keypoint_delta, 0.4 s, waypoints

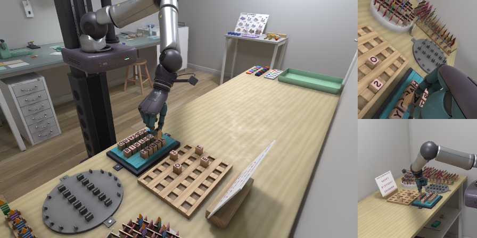R -66 404 604, 1 100 0, -52 0 -86, 6, tips 16 32 124, 15 61 125, 7 45 63, -10 42 56, -22 42 51. Camera 503, 1 51 86, 100 -2 0

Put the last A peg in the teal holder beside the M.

R484502539503499485492499517t505538481i508464479m500500501r500500500l500500500
